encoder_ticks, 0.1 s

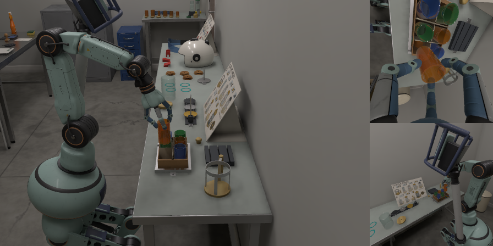R joints 17 -29 126 7 51 2, 317 -77 202, 33 -7 -94, 87 -36 33, 47, tips 0 -31 146, 28 15 146, -28 16 146. Torso joints 88. Base. Camera 291 -1430 878, 8 89 -45, 100 -9 -1
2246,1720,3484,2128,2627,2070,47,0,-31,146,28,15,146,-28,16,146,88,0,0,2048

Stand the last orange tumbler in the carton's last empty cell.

2244,1725,3496,2116,2605,2092,33,0,-24,144,16,11,142,-15,10,142,88,0,0,2048
